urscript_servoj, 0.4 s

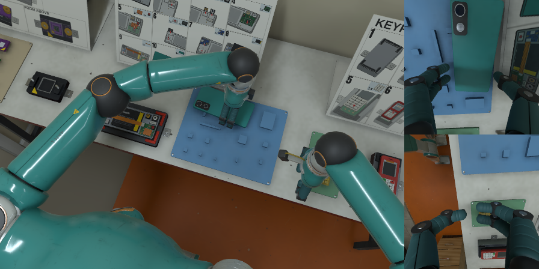R joints 138 108 -106 128 106 -85 45, 377 -347 941, 1 0 -100, 100 -1 0, 15, tips 0 -17 130, 12 15 131, -12 15 131. L joints 120 10 -71 51 -91 93 59, 534 -137 888, 0 1 -100, 99 -13 0, 81, tips 0 50 146, 12 -48 147, -12 -48 147. Torso joints 393. Base. Camera 134 -175 1794, 31 10 -94, 29 -96 -1
servoj([2.4090, 1.8933, -1.8455, 2.2419, 1.8431, -1.4849, 0.7927]) # right
rq_move(224) # right
set_thumb([0.000, -0.017, 0.130]) # right
set_index([0.012, 0.015, 0.131]) # right
set_middle([-0.012, 0.015, 0.131]) # right
servoj([2.0885, 0.1792, -1.2454, 0.8968, -1.5905, 1.6310, 1.0318]) # left
rq_move(92) # left
set_thumb([0.000, 0.050, 0.146]) # left
set_index([0.012, -0.048, 0.147]) # left
set_middle([-0.012, -0.048, 0.147]) # left
set_torso([0.393])
set_base([0.000, 0.000, 0.0000])

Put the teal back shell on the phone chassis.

set_index([0.012, 0.016, 0.131]) # right
servoj([2.0605, 0.1851, -1.2519, 0.9025, -1.5982, 1.6061, 1.0340]) # left
rq_move(91) # left
